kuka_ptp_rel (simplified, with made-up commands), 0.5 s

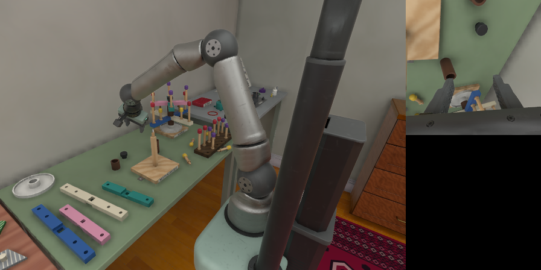R joints 14 21 22 105 -52 41 -63, 619 -40 200, 45 -35 -82, 88 32 34, 59. Torso joints 464. Base. Camera -98 526 618, 48 -75 -46, -83 -55 4

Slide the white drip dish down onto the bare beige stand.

PTP_REL {A1 -2.22, A2 0.10, A3 1.17, A4 -1.07, A5 -0.44, A6 1.44, A7 -1.17}
